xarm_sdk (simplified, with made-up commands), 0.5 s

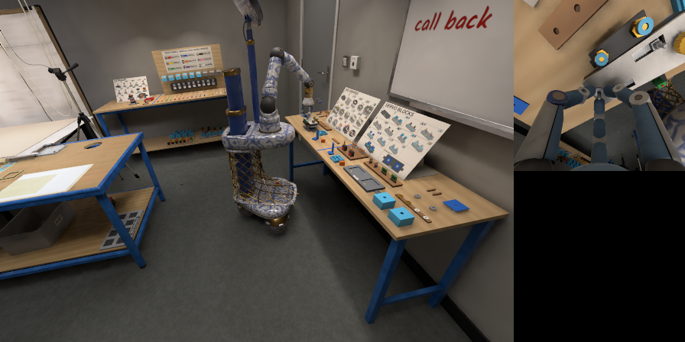R 314 324 804, -1 1 -100, -71 -71 0, 14, tips 0 -15 147, 13 9 147, -13 7 146. Base. Camera 325 -1431 1392, -22 82 -53, 97 21 -9
arm.set_servo_cartesian([313.7, 323.8, 804.2, -179.9, 0.6, -44.9])
arm.set_gripper_position(84)
arm.move_thumb(0.0, -15.0, 146.6)
arm.move_index(12.8, 8.6, 146.9)
arm.move_middle(-12.7, 7.3, 146.5)
base.move(0.0, 0.0, 0.0)

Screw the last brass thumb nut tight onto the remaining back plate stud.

arm.set_servo_cartesian([313.8, 323.9, 804.4, -179.9, 0.7, -44.7])
arm.set_gripper_position(193)
arm.move_thumb(0.0, -22.2, 146.6)
arm.move_index(21.7, 12.2, 146.9)
arm.move_middle(-18.9, 10.9, 146.5)
